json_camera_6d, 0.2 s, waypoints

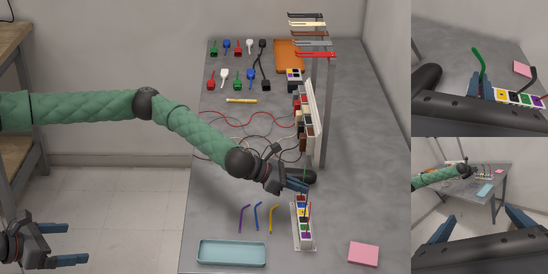R -297 235 1228, 78 6 63, 55 42 -72, 110. L 289 150 1620, 92 36 18, -5 54 -84, 6. Base. Camera 1088, -3 -84 -54
{"right": {"position": [-0.297, 0.235, 1.228], "rotation": [0.308, -0.905, -0.293, 0.548, 0.420, -0.723], "gripper": 0.110}, "left": {"position": [0.289, 0.150, 1.620], "rotation": [0.398, -0.757, -0.518, -0.054, 0.544, -0.837], "gripper": 0.006}, "base": [0.000, 0.000, 0.000]}

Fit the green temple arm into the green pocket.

{"right": {"position": [-0.297, 0.236, 1.228], "rotation": [0.307, -0.906, -0.292, 0.548, 0.419, -0.724], "gripper": 0.110}, "left": {"position": [0.288, 0.133, 1.609], "rotation": [0.385, -0.764, -0.519, -0.055, 0.542, -0.839], "gripper": 0.000}, "base": [0.000, 0.000, 0.000]}
